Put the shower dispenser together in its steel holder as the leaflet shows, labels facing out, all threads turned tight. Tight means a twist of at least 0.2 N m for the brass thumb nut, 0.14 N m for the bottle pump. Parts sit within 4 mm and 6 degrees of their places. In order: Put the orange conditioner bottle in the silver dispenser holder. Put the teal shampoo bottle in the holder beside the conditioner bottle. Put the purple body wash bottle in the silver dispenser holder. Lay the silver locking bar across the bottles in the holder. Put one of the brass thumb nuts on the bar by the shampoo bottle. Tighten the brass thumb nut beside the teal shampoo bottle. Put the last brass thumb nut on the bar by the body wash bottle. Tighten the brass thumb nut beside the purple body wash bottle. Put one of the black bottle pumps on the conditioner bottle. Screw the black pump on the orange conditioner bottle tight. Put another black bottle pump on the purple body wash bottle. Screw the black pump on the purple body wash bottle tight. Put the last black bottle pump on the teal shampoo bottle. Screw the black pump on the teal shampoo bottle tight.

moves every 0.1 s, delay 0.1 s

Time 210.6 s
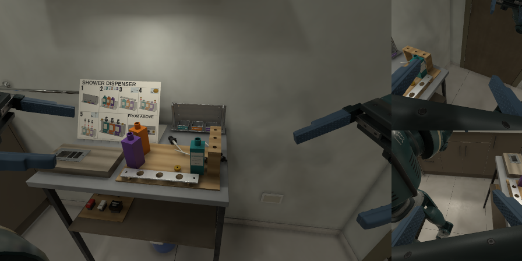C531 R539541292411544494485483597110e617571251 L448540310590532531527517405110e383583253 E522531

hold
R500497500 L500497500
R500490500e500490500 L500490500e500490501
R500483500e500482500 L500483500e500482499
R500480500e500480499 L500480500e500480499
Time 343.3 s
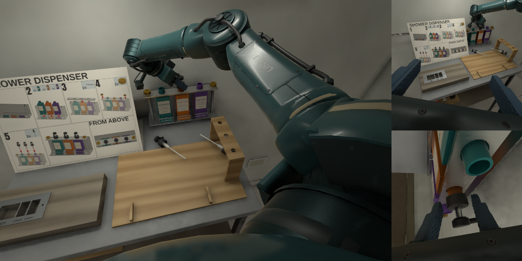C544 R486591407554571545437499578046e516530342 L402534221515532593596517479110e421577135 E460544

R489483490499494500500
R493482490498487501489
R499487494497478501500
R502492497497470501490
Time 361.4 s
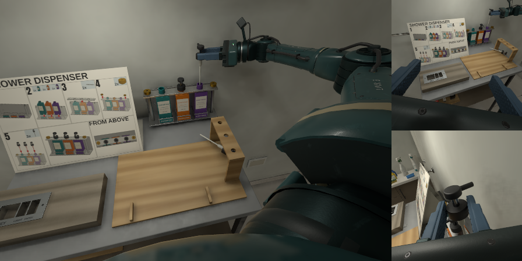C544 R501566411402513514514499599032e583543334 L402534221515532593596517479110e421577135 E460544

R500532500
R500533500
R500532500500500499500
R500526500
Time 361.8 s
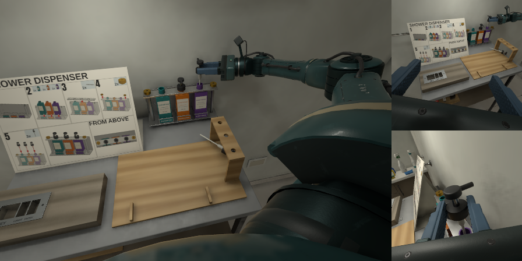C544 R501580411402513514514499599032e580548336 L402534221515532593596517479110e421577135 E460544

R500519501
R500510500
R500503500
hold
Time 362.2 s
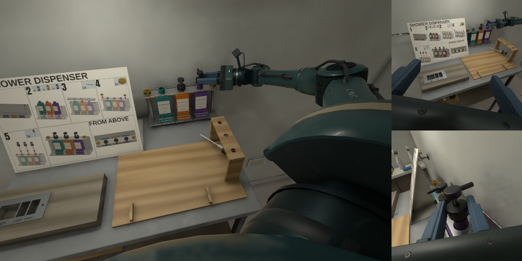C544 R501588411402514514514498599032e577551337 L402534221515532593596517479110e421577135 E460544

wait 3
R500501500
R500502500
R499503500
R499504500
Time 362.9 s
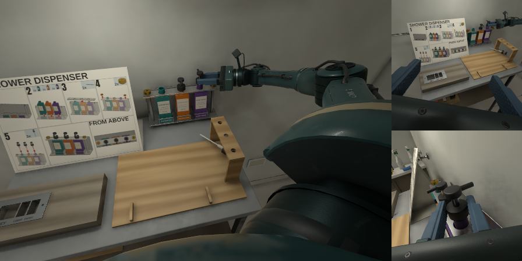C544 R501589411402514514514499599032e577552337 L402534221515532593596517479110e421577135 E460544

R500505500
R500505500
R500504500
R500504500
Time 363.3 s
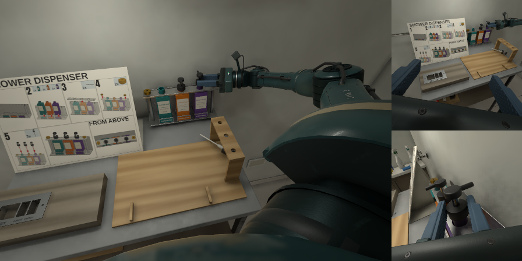C544 R501590411402514514514499599032e576553337 L402534221515532593596517479110e421577135 E460544

R501505500
R500506500
R500500500
hold
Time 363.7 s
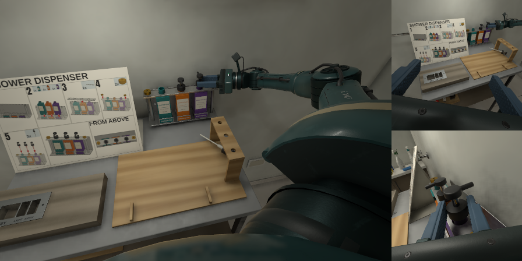C544 R501591411402513514514498599032e575553338 L402534221515532594596517479110e421577136 E460544

hold
hold
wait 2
R500500501500500500514
hold
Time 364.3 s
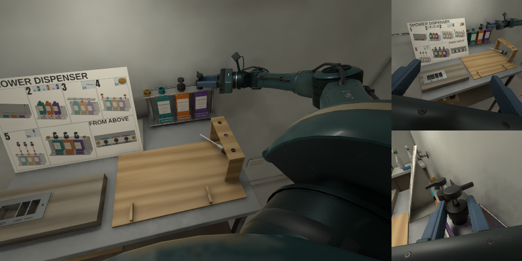C544 R501591411402514514514499599032e576553337 L402534221515532593596517479110e421577135 E460544

R500500500
hold
hold
hold
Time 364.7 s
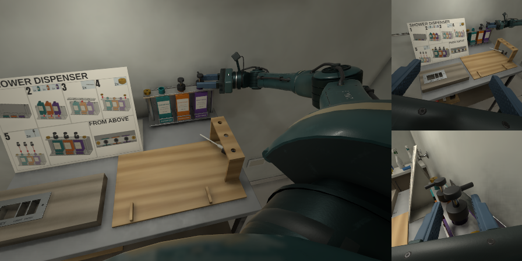C544 R501591411402514514514499599046e576553337 L402534221515532593596517479110e421577135 E460544

R506493499
R512486498499501499495
R513482497497506496500
R509483495493512493488
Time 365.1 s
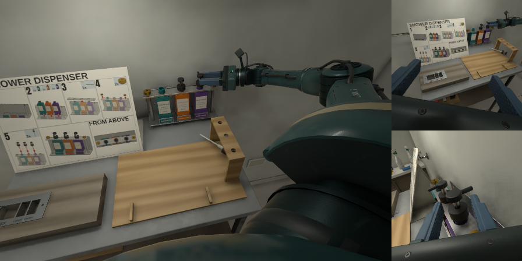C544 R505587410403516516516500599041e579551336 L402534221515532593596517479110e421577135 E460544

R504489495491516491500
R500496497489519489500
R499499498489519489491
R500498498492516491500
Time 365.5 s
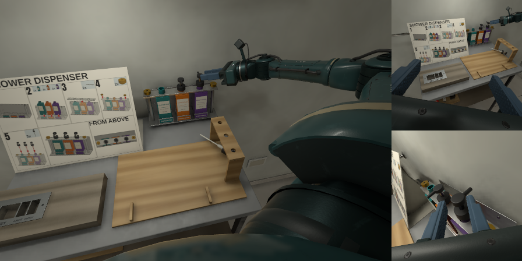C544 R506583409413533536541508591028e591543328 L402534221515532593596517479110e421577135 E460544

R500498498494512493500
R499499499494510494500
R498500499494509495500
R498500498495509495500
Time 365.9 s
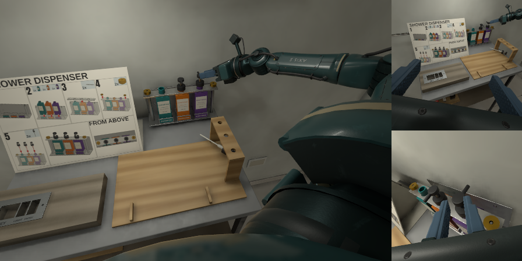C544 R506582408425545548558511581023e594541325 L402534221515532593596517479110e421577135 E460544

R499500497494510494491
R499500497493512493500
R499499498493514492500
R500499498492515492500
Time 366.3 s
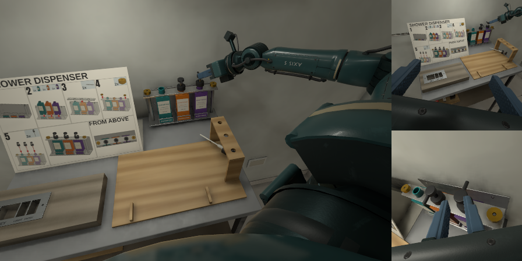C544 R505582407438556554571511570023e594540326 L402534221515532593596517479110e421577135 E460544

R500499497491517491500
R499498494488522487500e480492517 Le500500500
R500497493487526485484e472488521
R500496494489522487500
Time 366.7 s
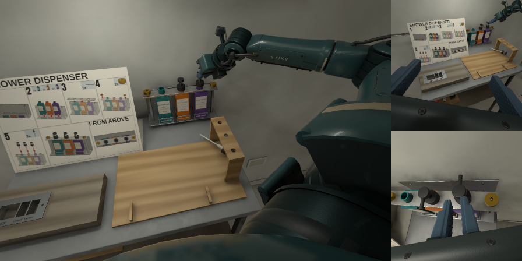C544 R505581405465573559589507545010e589538330 L402533221515532593596517479110e421577135 E460544

R500499495492516491500
R500499497495508496500
hold
hold
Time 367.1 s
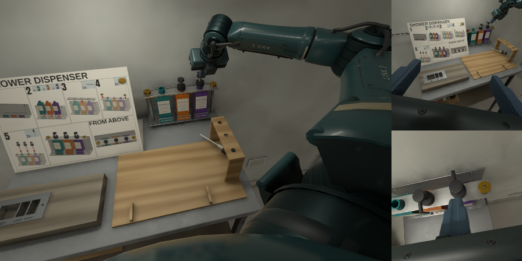C544 R505580403485581557597500526000e580535336 L402533221515532593596517479110e421577135 E460544

hold
hold
Re501510501
Re500514501
Re500514500 Le500501500
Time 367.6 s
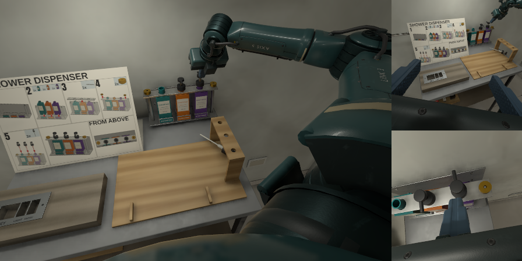C544 R505580403485581556597500526000e580536336 L402533221515532593596517479110e421577135 E460544

R500499500501500500500e499513500 Le501500500
R500500500e498513500
Re498514500
Re498514500
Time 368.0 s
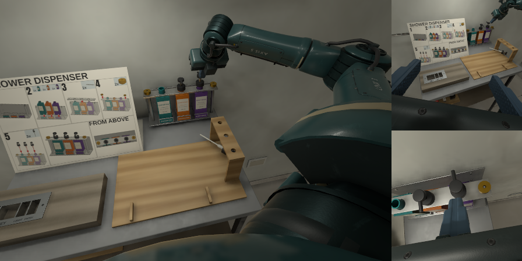C544 R505580403485581557597500526000e580543336 L402534221515532593596517479110e421577135 E460544

R500500500e497516500
Re496517500
Re496516500
R500499501e495516500
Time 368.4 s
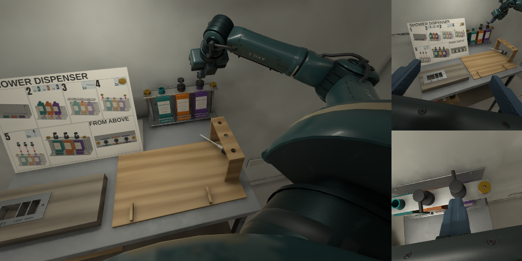C544 R505580403484581556597500526000e578549336 L402534221515532593596517479110e421577135 E460544

Re493519500
Re492521499
R500500500e490523499
R500500500501500499500e489524498
